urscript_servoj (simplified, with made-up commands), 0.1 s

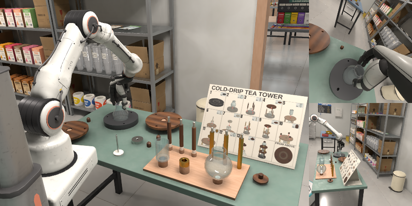R joints 11 41 89 39 51 -114, 721 2 113, 2 1 -100, 62 78 2, 64, tips 22 24 177, 34 109 178, 9 109 178, -14 56 91, -30 56 84. Torso joints 474. Camera -640 -561 731, 89 24 -39, 23 -97 -5
servoj([0.1993, 0.7135, 1.5554, 0.6870, 0.8856, -1.9931])
rq_move(136)
set_thumb([0.022, 0.024, 0.177])
set_index([0.034, 0.109, 0.178])
set_middle([0.009, 0.109, 0.178])
set_ring([-0.014, 0.056, 0.091])
set_little([-0.030, 0.056, 0.084])
set_torso([0.474])

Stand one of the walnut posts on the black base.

servoj([0.2000, 0.6842, 1.5516, 0.6525, 0.9101, -1.9626])
set_ring([-0.014, 0.057, 0.093])
set_little([-0.030, 0.055, 0.085])
